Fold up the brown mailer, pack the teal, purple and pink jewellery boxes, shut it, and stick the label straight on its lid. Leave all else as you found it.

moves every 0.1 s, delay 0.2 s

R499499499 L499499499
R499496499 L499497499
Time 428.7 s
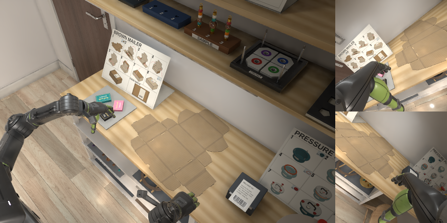C548 R511737341500600500562500578096t515488623i521606624m504606625r487607622l472604602e500656252 L429727434500600500437500422096t515512623i521394624m504394625r487393622l472396602e346716419

R499490500e500491500 L499490500e500491500
R499482500e501483501 L499482500e500483500
R500476500e500478500 L499476500e500478500
R500474499e498477499 L499474499e502477500
R499475499e498478499 L500475499e502478500
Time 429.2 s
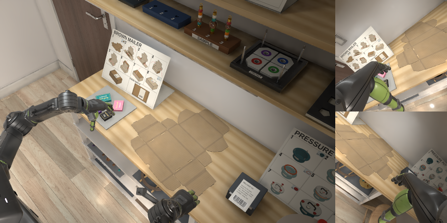C548 R511728341500600500562500578096t515488623i521606624m504606625r487607622l472604602e499650251 L429719434500600500437500422096t515512623i521394624m504394625r487393622l472396602e347709419

R499477499e500479500 L500477499e501479500
R499479499e501479501 L499478499e500479500
R499478499e501478501 L499478499e499478500
R499480499e501479502 L499481499e498479500
R499486500e502483503 L499486499e498484499
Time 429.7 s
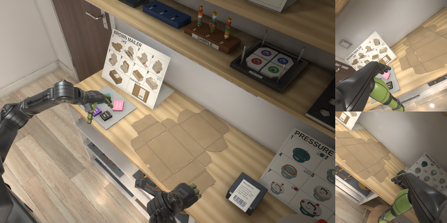C548 R511716341500600500562500578096t515488623i521606624m504606625r487607622l472604602e499638251 L429706433500600500437500422096t515512623i521394624m504394625r487393622l472396602e347697419

Re502492502
R499498499
hold
hold
hold
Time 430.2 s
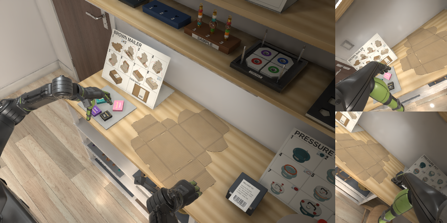C548 R511714341500600500562500578096t515488623i521606624m504606625r487607622l472604602e499634251 L429705433500600500437500422096t515512623i521394624m504394625r487393622l472396602e346693419

B501500499
B509501496
B522503490
B535505484
B542506481
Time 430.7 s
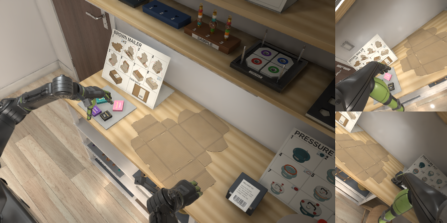C548 R514713342501600501564499577096t515488623i521606624m504606625r487607622l472604602e501634254 L434703436501600501435501424096t515512623i521394624m504394625r487393622l472396602e351693423

B543506480
B538505483
B527504488
B511502494
hold
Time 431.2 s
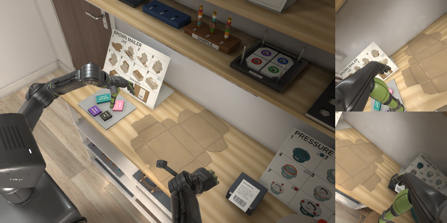C548 R528715354500600499568500573096t515488623i521606624m504606625r487607622l472604602e509634264 L454705452500600499431499427096t515512623i521394624m504394625r487393622l472396602e369693443

hold
hold
hold
hold
hold
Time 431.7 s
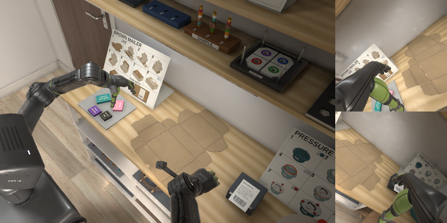C548 R527714352500600500568500573096t515488623i521606624m504606625r487607622l472604602e509634264 L453704451500600500431500428096t515512623i521394624m504394625r487393622l472396602e370693443

L498498499
hold
hold
hold
Lt514491502i501494498m500497500
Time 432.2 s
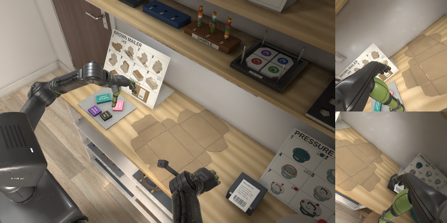C548 R527714352500600500568500573096t515488623i521606624m504606625r487607622l472604602e509634264 L453704451500600500431500428096t515512623i521394624m504394625r487393622l472396602e370693443

Lt545464498i502482491m500486497r499494498l499499499
Lt559434481i504473484m500477494r498484493l497496498
Lt541414461i505470477m500466485r496469483l493489492
Lt501419454i503481483m500472484r497476485l489481483
Lt479447468i502490490m500479484r497481484l492487488
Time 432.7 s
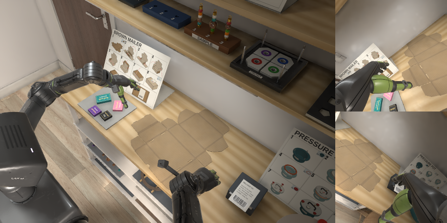C548 R527714352500600500568500573096t515488623i521606624m504606625r487607622l472604602e509634264 L453704451500600500431500428067t578450606i525368609m504369619r485375614l469392600e370693443

Lt479475486m501489490r498490490l495494493
Lt491492496i501496495l498497497
Lt495497499
Rt515509502i501506498m500502500 Li500497496
Rt545536498i502518491m500514497r499507498l499501499 Ll500499498
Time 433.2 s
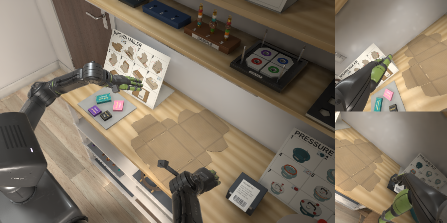C548 R527714352500600500568500573096t515488623i521606624m504606625r487607622l472604602e509634264 L453704451500600500431500428028t558397575i527361602m505347602r482355597l461379588e370693443

Rt559566481i504527484m500523494r498516493l497504498 Ll500499498
Rt541586461i504530477m500535485r496530483l493511492
Rt501581454i503519483m501528484l490519483
Rt479553469i502510490m501521484r497520484l492513488
Rt481523486m500509492
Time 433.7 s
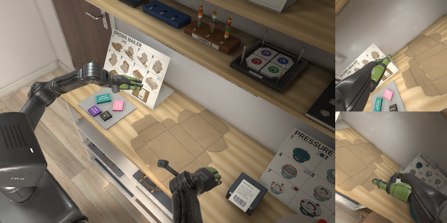C548 R527714352500600500569500573038t573588583i526638604m504645610r484637606l464617592e509634264 L453704451500600500431500428028t556396575i526360602m505347602r482355597l460378585e370693443

Rt490506499i501501499m500497503r499505495
Rt495494509i502491508m500453523r501480515l499495504
Rt490487515i502479515m501404505r505424518l505460516
Rt482481515i503481513m501401457r507397481l514425497
Rt479485509i501482510m500440438r506422444l516428461
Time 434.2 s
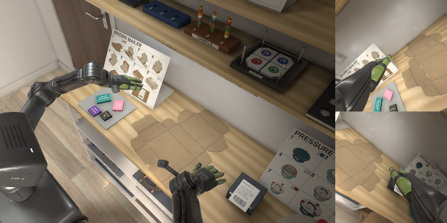C548 R527714352500600500569500573004t554595585i528629611m505600627r484615618l462608599e509634264 L453704451500600500431500428028t556396575i526360602m505347602r482355597l460378585e370693443

Rt485490504i500489505r503469447l505460450
Rt492496501l505492470
Rt498497501m500501496r500500493l503501492
Rr500501495l501501496 L500501500
Rt500498500 L504512501498502503500
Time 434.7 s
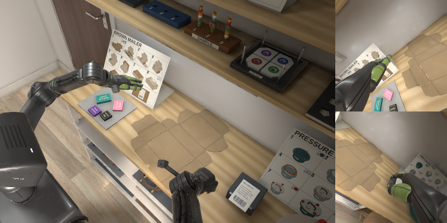C548 R527714352500600500568500573000t533580594i529610621m505540565r490537562l477536558e509634264 L453704451500600500431500428028t556396575i526360602m505347602r482355597l460378585e370693443

Rt500499500 L509526503495504506500
L512533504494504507500
L513534504494504506500
L513533505494505506500
L513533505494505507500
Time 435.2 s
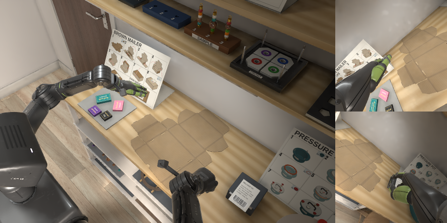C548 R527714352500600500569500573000t533578595i529610621m505541564r490538559l478537555e509634264 L458718453490599492428487432028t556396575i526360602m505347602r482355597l460378585e375698442

L512533505495504507500
L513533505495504506500
L514533506494504506500
L513532506495504506500
L508521503497503504500
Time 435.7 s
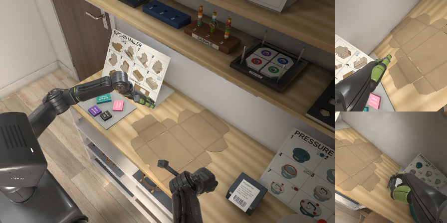C548 R527714352500600500569500573000t533578595i529610621m505541564r490538559l478537554e509634264 L466738456475595481425468442028t556396575i526360602m505347602r482355597l460378585e385703440

hold
hold
hold
hold
hold
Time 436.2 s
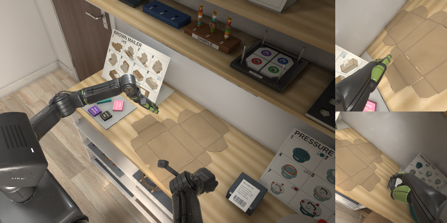C548 R527714352500600500568500573000t533578595i529610621m505541564r490538559l478537555e509634264 L467742457472594480424466444028t556396575i526360602m505347602r482355597l460378585e389704438

hold
L499498500
hold
hold
hold
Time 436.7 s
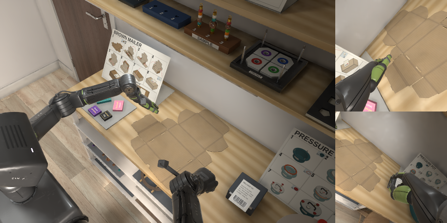C548 R527714352500600500568500573000t533578595i529610621m505541564r490538559l478537554e509634264 L467741457473594480425466444028t556396575i526360602m505347602r482355597l460378585e389704438

L499499500
R502498498
R507496495501502499500
R513493491502504498500
R519492487503505497500e500511483
R524491484503506496500e501517478
R527491480503507497500e500520476
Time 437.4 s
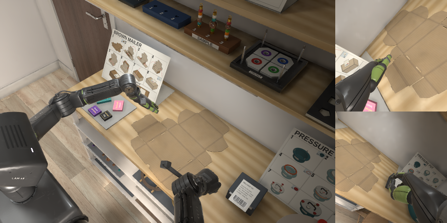C548 R533712349503600503572496569000t533578595i529610621m505541564r490538559l478537554e508636258 L467741457473594480424466444028t556396575i526360602m505347602r482355597l460378585e389704438

R529493477503507497500e499523473
R530495474504508497500e499529473
R529499473504508498500e500535474
R528504474503508499500e502540478
R525510477503507500500e502545480
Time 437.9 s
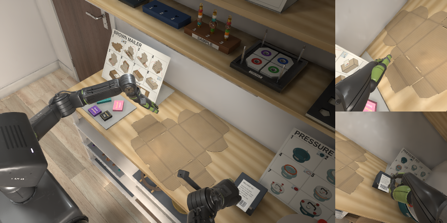C548 R549709338508599509580488559000t533578595i529610621m505541564r490538559l478537554e508652243 L467741457473594480425466444028t556396575i526360602m505347602r482355597l460378585e389704438

R521516481503506501500e503549486
R517520488502505502500e505551493
R512524497501502503500e508554500
R506527506501500504500e508557508
R502527516501498504500e509553516
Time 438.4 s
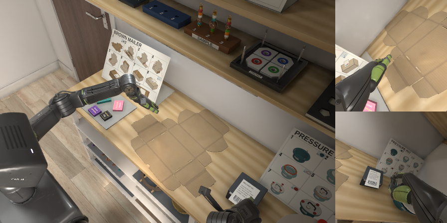C548 R561717328507599513586488549000t533578595i529610621m505541564r490538559l478537554e510679238 L467741457473594480425466444028t556396575i526360602m505347602r482355597l460377585e389704438

R497527527500495503500e512551527
R492522536499492503500e512546533
R488519542498491502500e512540539
R485514546498490501500e511533542
R482508549498488500500e510526545
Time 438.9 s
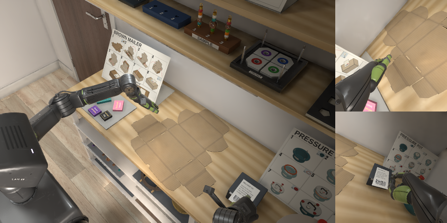C548 R560733343497599513582495558000t533578595i529610621m505541564r490538559l478537554e516704253 L467741457473594480425466444028t556396575i526360602m505347602r482355597l460377585e389704438

R480502548498488499500
R479499547497488498500
R478496543497488497500
R479493538498489496500
R481492532498491496500
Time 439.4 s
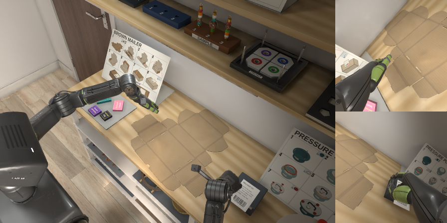C548 R550735369496600507566497575000t533578595i529610621m505541564r490538559l478537554e521714277 L467741457473594480425466444028t556396575i526360602m505347602r482355597l460377585e389704438

R483492527498493497500
R487493521498494497500
R491494514499495498500
R494496507
R497498502500499499500
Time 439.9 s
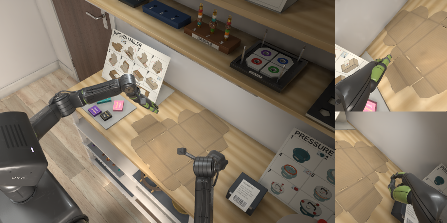C548 R543733382501600503556497583000t533578595i529610621m505541564r490538559l478537554e522714291 L467741457473594480425466444028t556396575i526360602m505347602r482355597l460377585e389704438

R498499500500500499500
hold
R499499499
hold
hold
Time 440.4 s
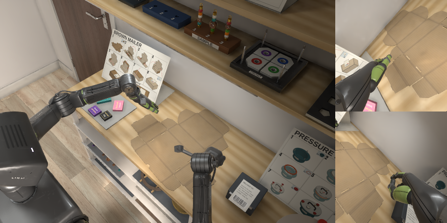C548 R542732383502600503555497583000t533578595i529610621m505541564r490538559l478537554e521714292 L467741457473594480425466444028t556396575i526360602m505347602r482355597l460377585e389704438

R499498499
hold
R499497499
R499498499
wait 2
R501519498 L500516500
R503539497 L501533501
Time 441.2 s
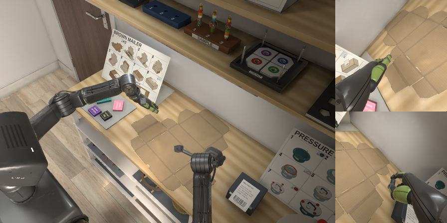C548 R542732383502600503555497583000t533578595i529610621m505541564r490538559l478537554e522714291 L467741457473594480425466444028t556396575i526360602m505347602r482355597l460377585e389704438

R504548496 L501538501
R505545496 L501531501
R504542496501500500500 L500524500
R502538496 L499516499e499505498
R500530498 L499508499e500501500
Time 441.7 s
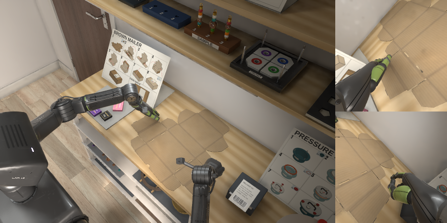C548 R545755381502600503555497583000t533578595i529610621m505541564r490538559l478537554e517723286 L468758458472594480425466444028t556396575i526360602m505347602r482355597l460377585e389711436

R500520499
R500509500 Lm499500500
hold
Lm499500501
hold
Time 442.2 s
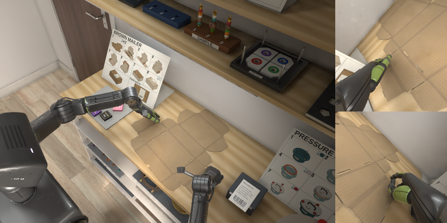C548 R545765381502600503555496583000t533578595i529610621m505541564r490538559l478537554e515726285 L468760458473594480424467444028t556396575i526360602m505346601r482355597l460377585e388711436

hold
hold
Lm500501500
R499499501
hold
Lm499501501
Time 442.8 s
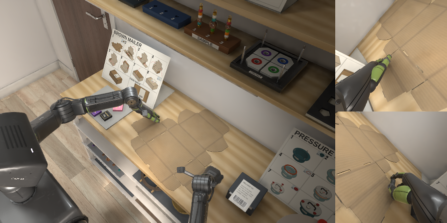C548 R545765381502600503555496583000t533578595i529610621m505541564r490538559l478537554e515726285 L468760458473594481424467444028t556396575i526360602m505346601r482355597l460377585e388711436

R499498499 Lm499502502
hold
R499500499
R499502500 Lm499502503
R499502500
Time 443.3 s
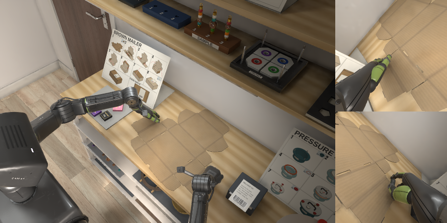C548 R545765381502600503555496583000t533578595i529610621m505541564r490538559l478537554e515726285 L468761458473594480424467444028t556396575i526360602m504346600r482355597l460377585e388711436

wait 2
Lm500503503
hold
R497500497i501500500 L494500496
R492500493 L487500490m500503503
R487500489 L481500484m500503504
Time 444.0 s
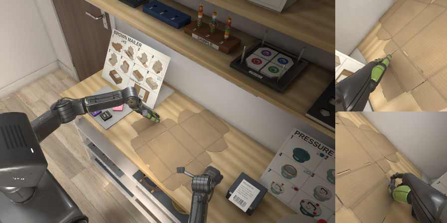C548 R545766381502600504555496583000t533578595i529611621m505541564r490538559l478537554e514727284 L468760457473594480424467444028t556396575i526360602m504346601r482355597l460377585e388711436

R484500487i500498501e500497486 L477500480m500503504
R483500485i500497501e500497485 L474499477
R482500484 L471499476
R480500483i500496501 L469500474
R480500482 L469499473
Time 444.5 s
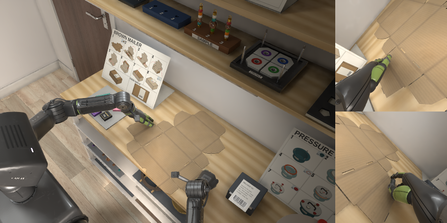C548 R537766374503600504555495583000t533578595i529612621m505541564r490538559l478537554e514726276 L456760447473594481424467444028t556396575i526360602m504347602r482355597l460377585e374714437

R481500482 L470499474m501503503
R482500484i500497502 L473499477
R484500486i500497502 L477500480
R487501488 L480500482m500501502
R494494492499497501500 L484494490501502499500e483491501
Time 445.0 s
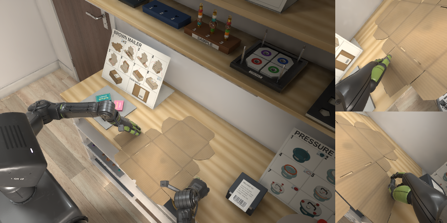C548 R528766366503600504555495583000t533578595i529611621m505541564r490538559l478537554e512725267 L443760435473594481424467444027t556396575i526360602m505348603r482355597l460377585e360714436

R503480497499492501500i499495501 L490485502503507495500m500502502e481487502
R500476500500488500500 L497486513504511491500m500500499
R483486498501484499500i500501499 L503499521504513490500m500498497
R469495495502482498500i500503499 L507508526503513489500
R465497495502481498500 L508510527502513489500
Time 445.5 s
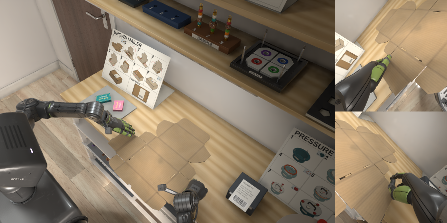C548 R525759363502600504544496590000t533578595i528607622m505541564r490538559l478537554e514720263 L438756435480597488415477452027t556396575i526360602m505349604r482355597l460377585e350710436

R466497496502482498500 L509510527503513489500
R467498497502482498500 L511510527503513488500
R466498497502481499500 L512511527502513488500
R466496498502481499500 L512511527502513489500
R463499501502482498500 L513510527503513489500
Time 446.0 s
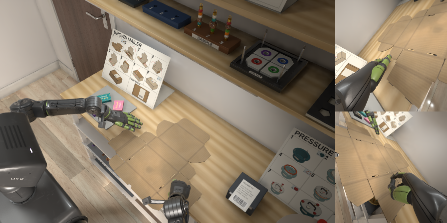C548 R507758362505600508510491599000t533578595i528609621m505541564r490538559l478537554e513717259 L444762451498600495403497474028t556396575i526360602m505347602r482355597l460377585e347711434

R461503505502482498500 L514509527504512488500
R458507508502481499500 L515509527503513488500
R457507510503481499500 L516510527503513489500
R457508511503482498500 L513507520503510491500
R456508512503482498500 L506503509502505495500
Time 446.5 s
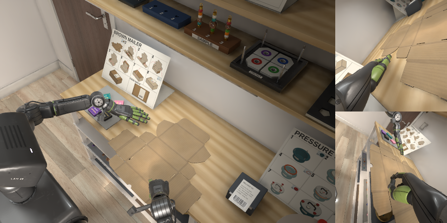C548 R486760364504599513475488596000t533578595i528609621m505541564r490538559l478537554e512723264 L452768466518598498402518498028t556396575i526360602m505347602r482355597l460377585e356718434

R465506509502485499500
R484502503
hold
R500499499
R500499499500500500500
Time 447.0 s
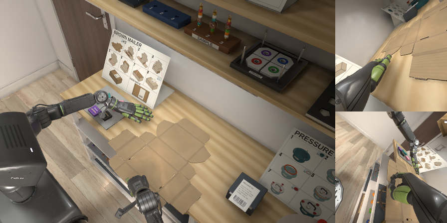C548 R470763369503598517453486587000t533578595i528609621m505541564r490538559l478537554e510729272 L455770470525597499403525505028t556396575i526360602m505347602r482355597l460377585e359720433

hold
R500499499
hold
R501500499 L500498498
hold
hold
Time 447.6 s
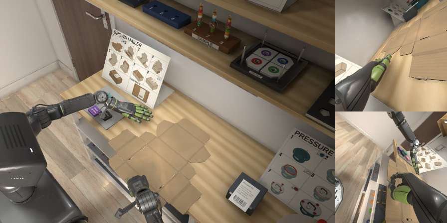C548 R470763369503598517453486587000t533578595i528609621m505541564r490538559l478537554e510729272 L455770470524597499403525505028t556396575i526360602m505347602r482355597l460377585e359719433

hold
R500508501500501500500
R500516503
R500518503
R501517502
R501517502
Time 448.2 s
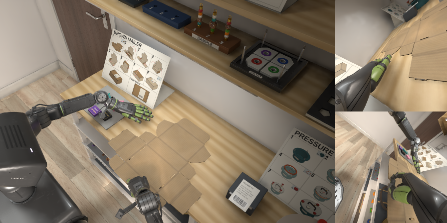C548 R470768370503598517453486587000t533578595i529610621m505541564r490538559l478537554e509731272 L455770470524597499403524505028t556396575i526360602m505347602r482355597l460377585e359719433

R501516502 L502499498500501500500
R501509500 L516502495498505498500
Ri501500500 L532506491496509495500
R500500499 L539507488496510494500
L539506487496509495500
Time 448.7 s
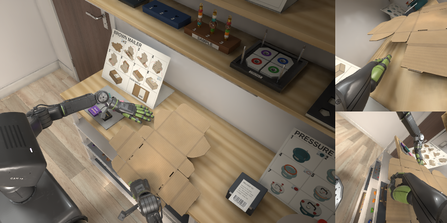C548 R471775371503598517453486587000t533578595i529610621m505541564r490538559l478537554e507733272 L460771469526596495404527510028t556396575i526360602m505347602r482355597l460377585e368722433

L534504484497508495500
L529502481497506496500
Ri499500500 L526501481497505496500
R499497499500501500500 L526500481497505496500
R498489498500503500500 L522498484495505495500
